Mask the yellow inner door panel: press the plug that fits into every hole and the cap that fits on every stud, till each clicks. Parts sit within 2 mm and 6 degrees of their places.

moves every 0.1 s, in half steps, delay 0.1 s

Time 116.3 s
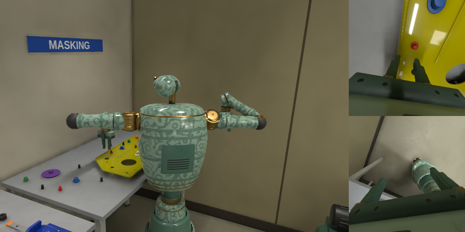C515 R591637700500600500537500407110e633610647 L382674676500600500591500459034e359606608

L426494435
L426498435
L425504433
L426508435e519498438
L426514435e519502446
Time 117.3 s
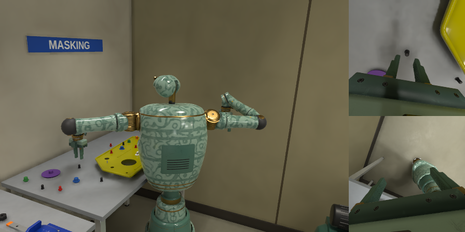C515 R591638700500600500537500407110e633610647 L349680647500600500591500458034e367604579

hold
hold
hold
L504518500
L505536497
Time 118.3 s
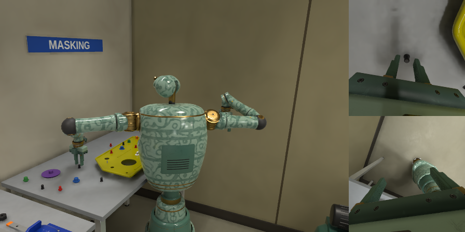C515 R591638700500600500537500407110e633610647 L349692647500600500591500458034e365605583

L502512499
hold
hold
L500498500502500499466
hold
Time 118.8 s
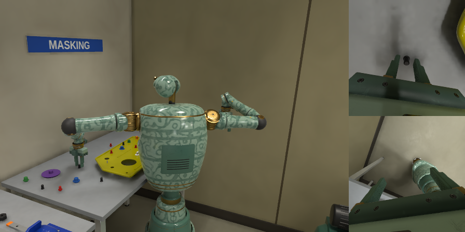C515 R591638700500600500537500407110e633610647 L349693647500600500591500458022e365605583

hold
hold
L500496500
L500474500
L501450502
L512426512e507500484
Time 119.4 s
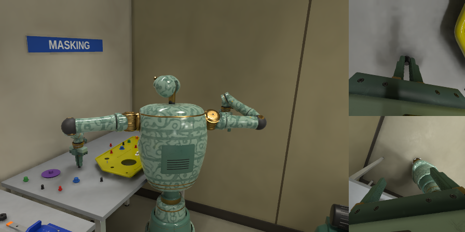C515 R591638700500600500537500407110e633610647 L349689647500600501591500459013e366604581

L526414524
L546428545497500499500
L563450562
L574472572
L578486575
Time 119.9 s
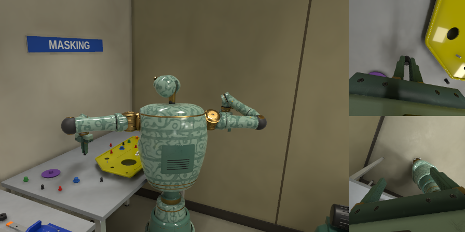C515 R591638700500600500537500407110e633610647 L361671658500600500591500459013e363604588

L579492574
L581498573
L581500573
L580500571
L582500570e502504597
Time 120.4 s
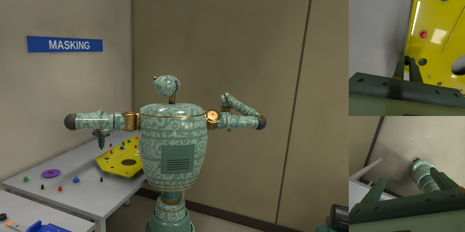C515 R591638700500600500537500407110e633610648 L383670679500600499591500459013e359606614

L583500569e511498603
L585498568e517504599
L584498566e525508599
L586500565e533506597
L586500565e540506595
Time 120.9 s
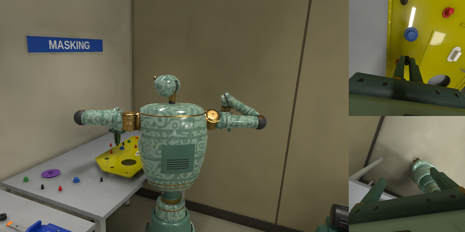C515 R591638699500600500537500407110e633610648 L406670698499600499591500459013e365608642

L587500564
L586500562
L588500561501500497500
L590500560
L590500560
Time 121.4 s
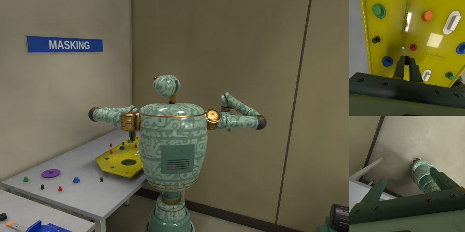C515 R591638700500600500537500407110e633610647 L431670716500600499591500459013e382609667

L589500559
L590500556
L591502555
L593508554
L589514551
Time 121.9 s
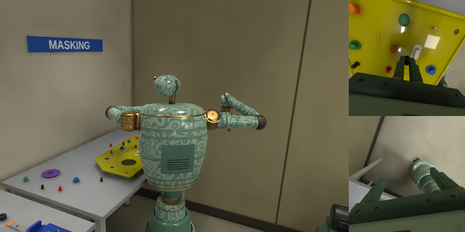C515 R591638700500600500537500407110e633609647 L457670732500600499591500459013e406610684

L572518543
L551518530
L525512515
hold
hold
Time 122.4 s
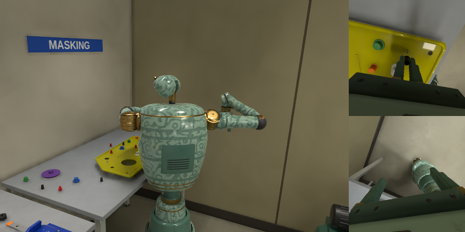C515 R591638700500600500537500407110e633610647 L472674740500600500591500459013e420613688

hold
hold
L500502504
L501504506
L504506507
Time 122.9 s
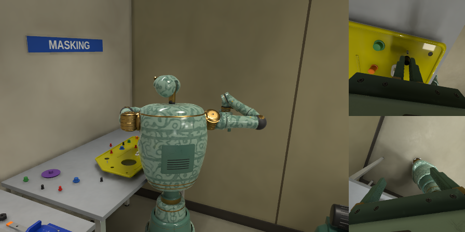C515 R591638700500600500537500407110e633610647 L471675741500600500591500459013e421613688

L504506507
L501506506
L503506505
L502508503
L500508500
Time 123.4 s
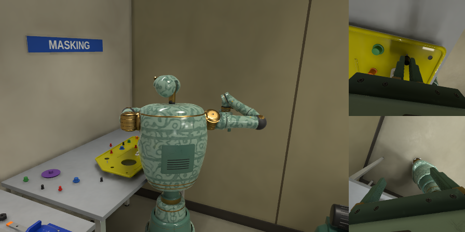C515 R591638700500600500537500407110e633610647 L472676743500600500591500458013e424614689

L499510498
L499510498
L499510498
L499510498
L499510498
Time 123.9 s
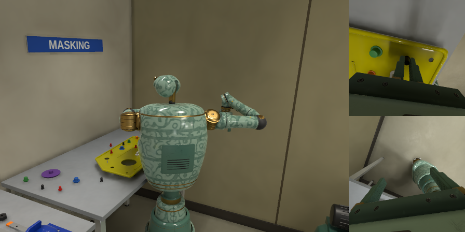C515 R591638700500600500537500407110e633610647 L472679743500600500591500459013e424616689

L499510498
L499510498
L499510498
L499514498
L499518498
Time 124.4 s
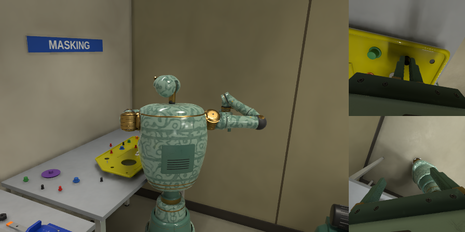C515 R591638699500600500537500407110e633609647 L472681743500600501591500459013e424617688

hold
hold
hold
L499508498497500499521
L498500497
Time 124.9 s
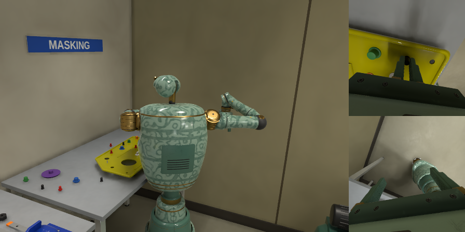C515 R591638699500600500537500407110e633610647 L472682743500600500591500459027e424617688

L499494498
L499490498
L496478500
L484462500
L452462501
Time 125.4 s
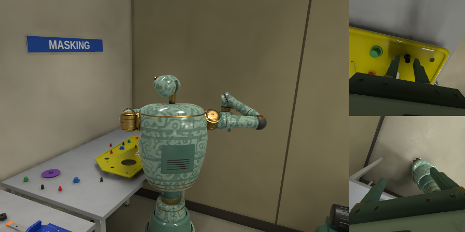C515 R591638700500600500537500407110e633610647 L471677743500600500591500459034e422614688

L420468499
L403480498500500500500
L398488501
L400496500e438500474
L400498500
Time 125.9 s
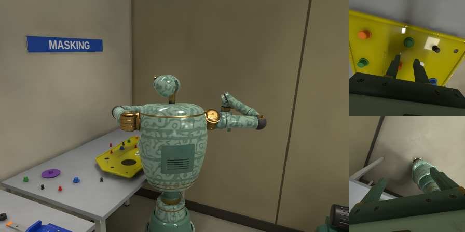C515 R591638700500600500537500407110e633610647 L445672743500600500591500459034e404610683

L400500500
L398500501
L400500500501500502500
L400498500
L400500500
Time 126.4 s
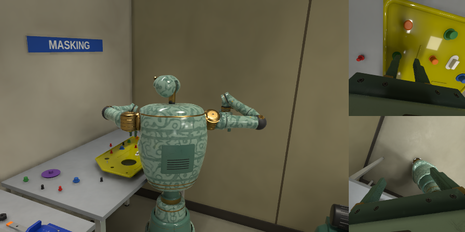C515 R591638700500600500537500407110e633610647 L417672743500600500591500459034e391609675

L397502499
L400504500
L400510500
L402520500
L408528499
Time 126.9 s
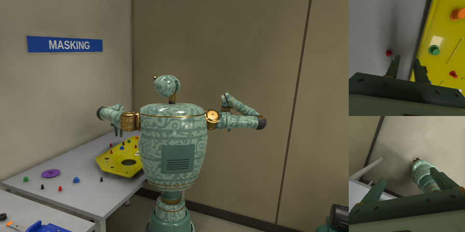C515 R591638700500600500537500407110e633610647 L389674743500600500591500459034e385610671

L430532500
L455530499
L478516499
hold
hold
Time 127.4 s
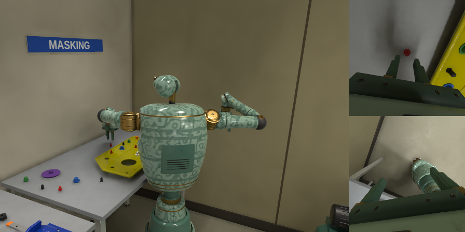C515 R591638700500600500537500407110e633610647 L378680742500600500591500459034e387613671

hold
L500500500
L500508500
L502522499
L503530501
L500534500
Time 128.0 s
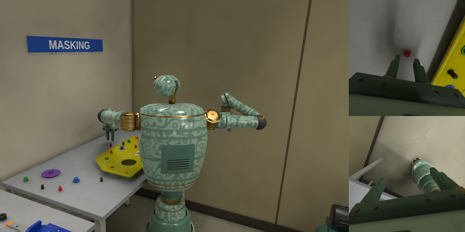C515 R591638700500600500537500407110e633610647 L378683743500600500591500459034e388616672

L499532498
L500526500
L502520499
L500512500
L500506500
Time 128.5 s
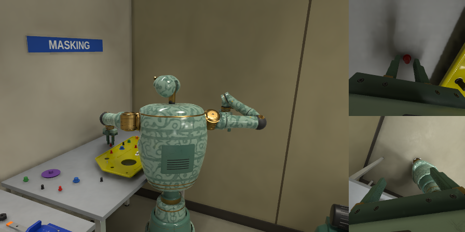C515 R591638700500600500537500407110e633610647 L378691743500600500591500459034e390619673

hold
L499500498
L499500498500500500466
hold
hold
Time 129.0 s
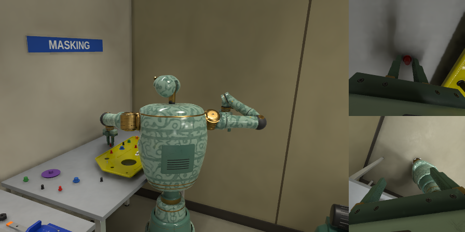C515 R591638700500600500537500407110e633610647 L378692743500600500591500459013e390620673

hold
L500496500
L500476500
L502452499
L515428498
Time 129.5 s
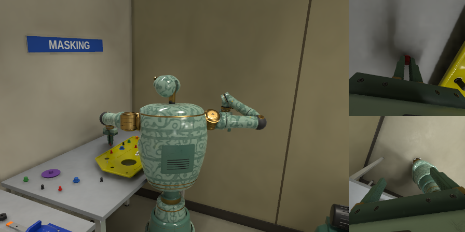C515 R591638700500600500537500407110e633610647 L378686743500600500591501459012e388617672

L533416497
L558426496
L580444494
L595464492
L602480490
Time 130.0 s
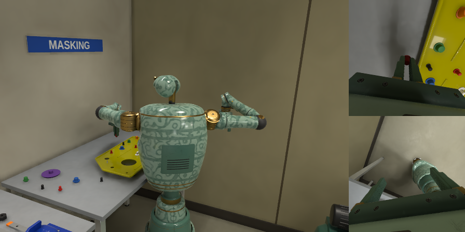C515 R591638700500600500537500407110e633610647 L395670742499600500591501459012e384607670

L604490494
L605494493
L605498493e527510521
L603498492
L603500492
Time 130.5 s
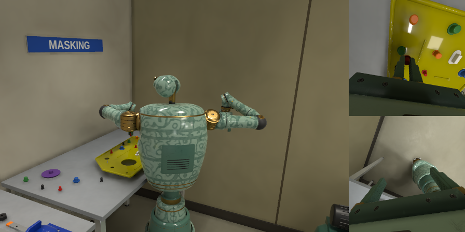C515 R591638700500600500537500407110e633610647 L424668740499600500591501459012e391608675

L603498492
L603498492
L604498494
L604500494
L603500492
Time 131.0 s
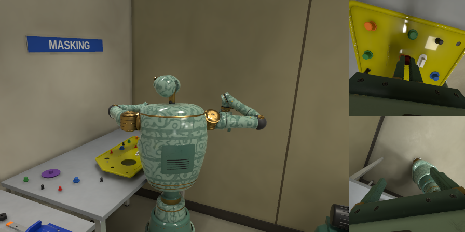C515 R591638700500600500537500407110e633610647 L453668738499600500591501459012e405608684

L603500492
L603502492
L603506492
L598512492
L579514495
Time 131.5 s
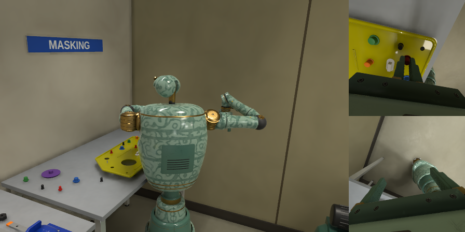C515 R591638700500600500537500407110e633610648 L481670736499600500591501459012e426610690

L554512496
L527508498501500497500
hold
hold
hold
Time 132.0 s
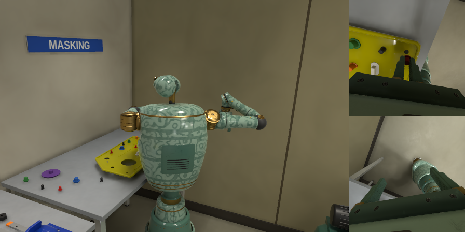C515 R591638700500600500537500407110e633610647 L489672736500600500591500459012e432612690

L498528501
L498554504e510538497
L499546503e510538497
L500526500500500500500e505522497
L499516498e502510499
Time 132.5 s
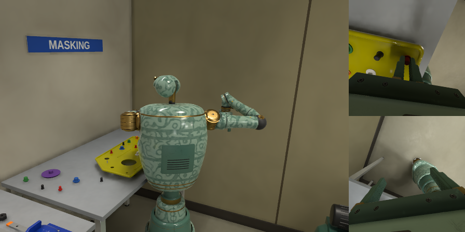C515 R591638700500600500537500407110e633610647 L489681737500600500591500459012e433618689

L499514498
L497512499
L498510501
L498510501
hold
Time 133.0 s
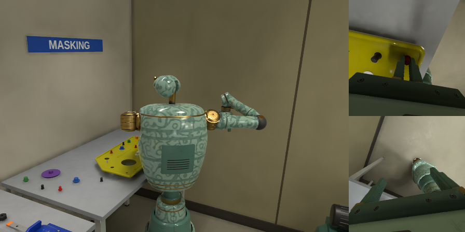C515 R591637699500600500537500407110e633610647 L489683736500600500591500459012e434619689

hold
L498504501500500500522
L498500501
L498498501
L499492498
L499484498
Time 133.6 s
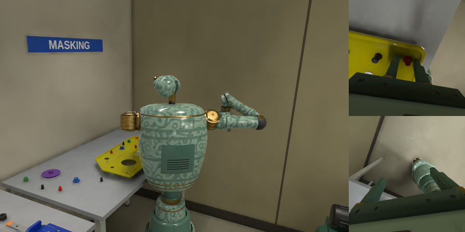C515 R591638700500600500537500407110e633610648 L488683736500600500591500459034e433619689

L500474500
L500456500
L500444500
L499452498
L501468497
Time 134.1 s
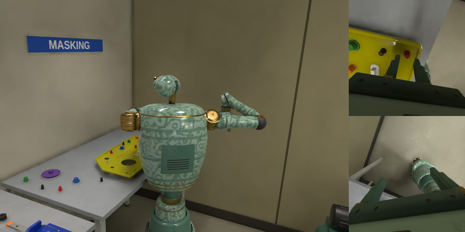C515 R591638700500600500537500407110e633610647 L488672736500600500591500459034e432612690

L500482500
hold
hold
hold
B499502504
B497507515
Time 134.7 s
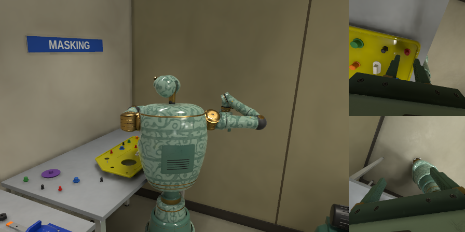C515 R591638700500600500537500407110e633610648 L488670736500600500591500459034e431611690

B494513530
B490518544
B488523555
B486527563
B485528568
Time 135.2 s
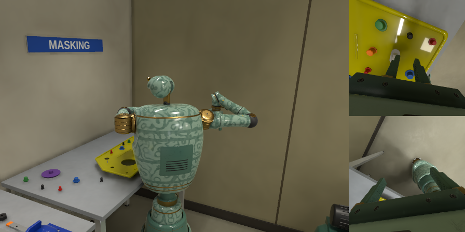C515 R568638706500600500551500414110e615610663 L460670726500600500596500473034e409611668

B485528568
B486527564
B488524556
B491519545
B493513532
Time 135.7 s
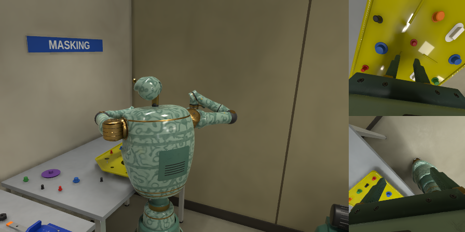C515 R530637708500600500570500428110e588610677 L421670703500600500600500497034e386611636

B497507516
hold
hold
hold
hold
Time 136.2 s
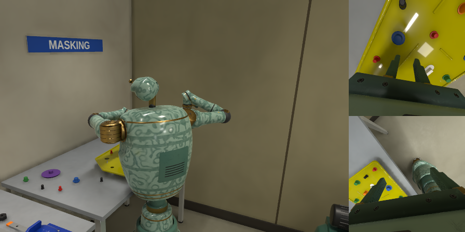C515 R524638708500600500573500431110e584610679 L416670698500600500600500501034e384611632

hold
hold
L481500488500500500509
L459500472
L435500454
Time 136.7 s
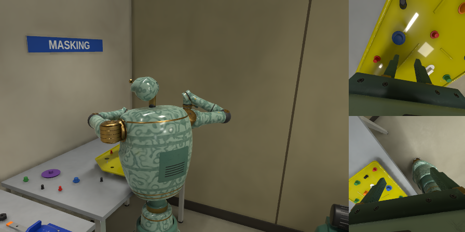C515 R524638708500600500573500431110e585610678 L413670696500600500600500501043e379611629

L420500444
L413502441
L411502441
L413502439
L413502439
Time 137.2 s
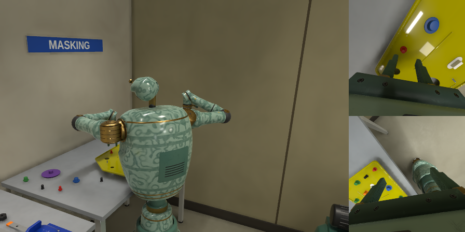C515 R524638708500600500573500431110e585610678 L390670681500600500600500501043e360610611

L413500439500500502500
L413500437
L415502436
L415502438
L415502438
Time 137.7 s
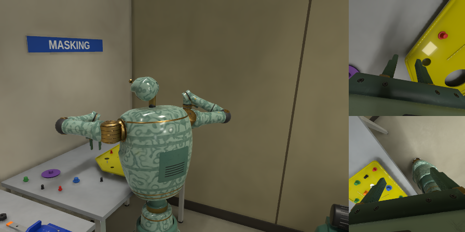C515 R524638708500600500573500431110e585610678 L366671663500600501600500501043e348608590

L417502436
L417502436
L417502436
L417502436
L417502436
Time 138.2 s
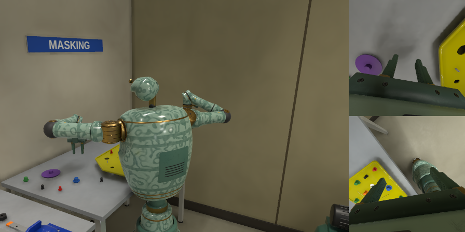C515 R524638708500600500573500431110e585610678 L343672646500600500600500501043e344607571

L417504436
L419508434
L421518436
L425526439
L441532452
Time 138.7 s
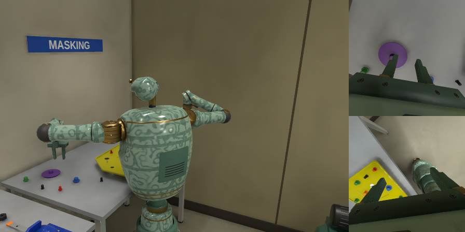C515 R524638708500600500573500431110e585610678 L320675628501600500600499501043e344608559

L462530468
L482516484
L496504496
hold
hold
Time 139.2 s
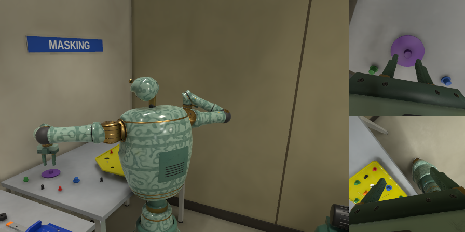C515 R524638708500600500573500431110e585610678 L313680622500600500600500501043e344610558

hold
hold
L504514498
L506530495
L504538496
L502536498
